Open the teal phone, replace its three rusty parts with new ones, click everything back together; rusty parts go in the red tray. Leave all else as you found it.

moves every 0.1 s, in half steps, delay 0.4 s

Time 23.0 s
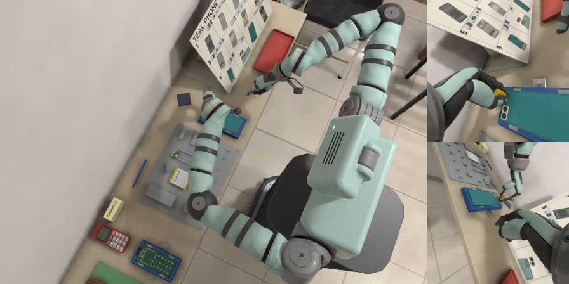C573 R541793383500600500400500494000t527568576i518589604m504534554e630728411 L495800372500600499532499405005t514472604i521454606m505453605e490757276

L502506499
L503506496
Lt501485495
L501504497t501484494i497509496m500507497
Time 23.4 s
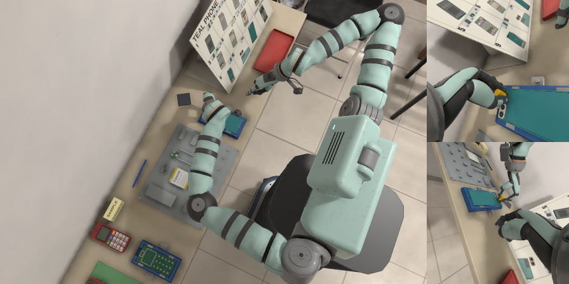C573 R541793383500600500400500494000t527568576i518589604m504534554e630728411 L495802371500600500533500406005t514472605i521455606m505454605e489759275

Lt502482493i497510495m499508496
Lt502481493
L501502497i497510496
L501498497
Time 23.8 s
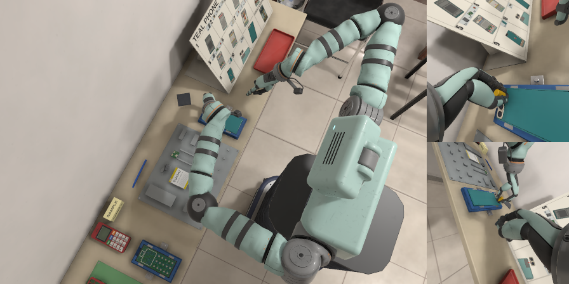C573 R541793383500600500400500494000t527568576i518589604m504534554e630728411 L495803371500600501533501405005t513472604i521455606m505453605e489759275

L501492497
L501490497
L501488497t501484494i497510496m501506497
L501486497t502482494m501507497
L501486497501500502500t502482493i497511495
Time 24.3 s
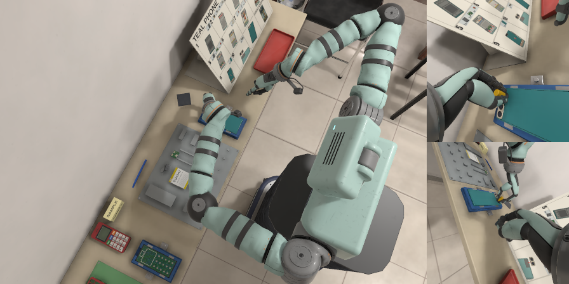C573 R541793383500600500400500494000t527568576i518589604m504534554e630728411 L495803371500600501533501405005t513472604i521455606m504454605e490759276

L503490496t501484494i498510496m500507497
L501492497t501487496i498508497m499506498
L501492497m499506497
L501488497
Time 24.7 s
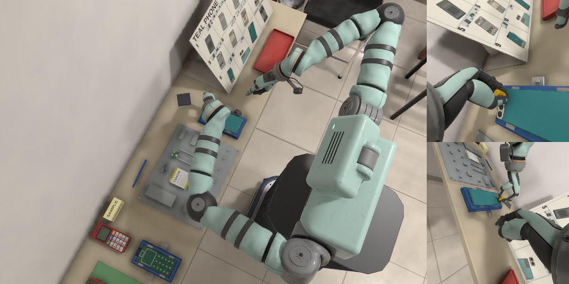C573 R541793383500600500400500494000t527568576i518589604m504534554e631728411 L495801371500600501533501406005t513472604i520455606m506453605e489759275

L501480497
L503474496
L503482496
L501492497
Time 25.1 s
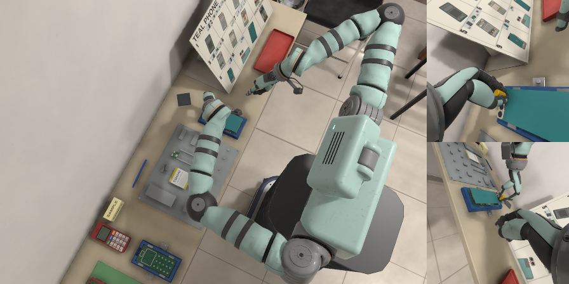C573 R541793383500600500400500494000t527568576i518589604m504534554e630728411 L495800371499600501533501405006t513472605i520455606m505453605e489758276

hold
hold
hold
hold
